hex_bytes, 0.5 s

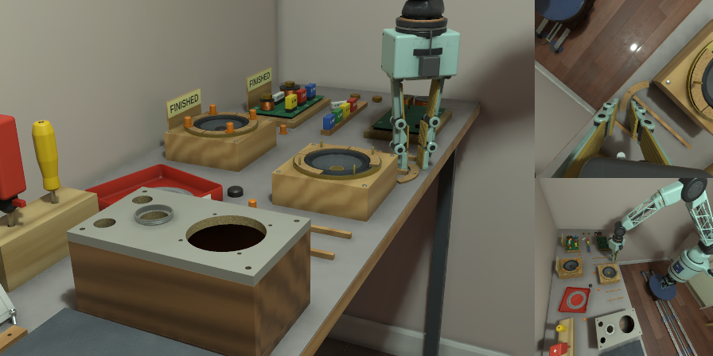R 269 442 1187, 0 100 0, -99 0 -15, 27. Camera 1316, -1 38 93, 100 2 0

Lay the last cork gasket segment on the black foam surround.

8007FF8137FE804815E97
